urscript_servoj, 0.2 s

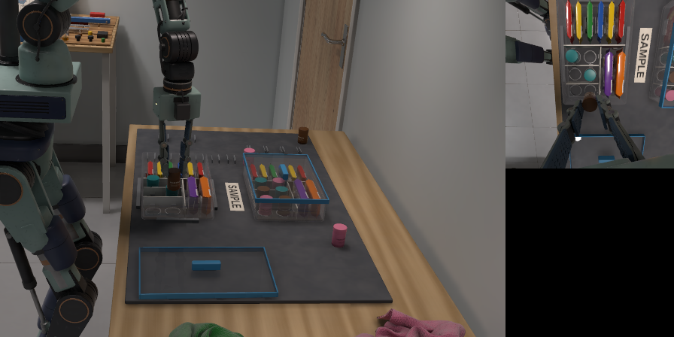R joints 9 33 -35 121 31 35 8, 349 -256 141, 0 -1 -100, 96 28 -1, 30. Torso joints 406. Base. Camera 298 -1783 822, 14 90 -41, 99 -12 8
servoj([0.1525, 0.5698, -0.6111, 2.1136, 0.5489, 0.6124, 0.1409])
rq_move(199)
set_torso([0.406])
set_base([0.000, 0.000, 0.0000])

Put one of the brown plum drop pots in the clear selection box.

servoj([0.1706, 0.5917, -0.5909, 2.1092, 0.5643, 0.5971, 0.1268])
rq_move(204)
set_base([0.000, 0.000, 0.0001])
